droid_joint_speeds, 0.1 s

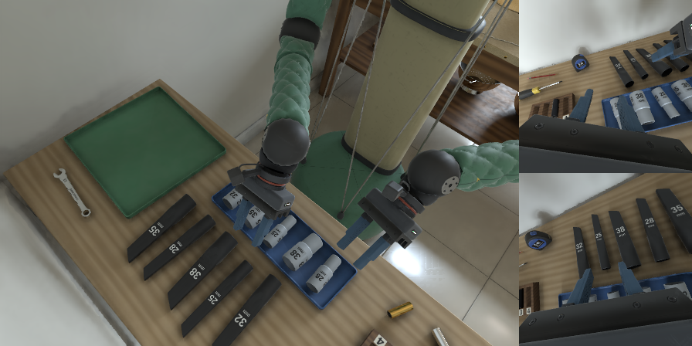R joints 19 -1 -34 93 -5 -75 41, 791 101 116, 58 12 -81, -4 -98 -18, 46. L joints -4 32 -16 119 7 -49 3, 695 284 156, 83 -11 -55, -34 -87 -35, 45. Torso joints 915. Camera 1034 328 837, -42 -36 -83, -69 72 4

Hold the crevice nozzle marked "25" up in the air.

[0.20, -0.14, -0.09, -0.40, -0.04, -0.29, -0.13, 0.58, -0.05, -0.31, 0.20, -0.09, 0.20, 0.01, 0.40, 0.60, 0.000]
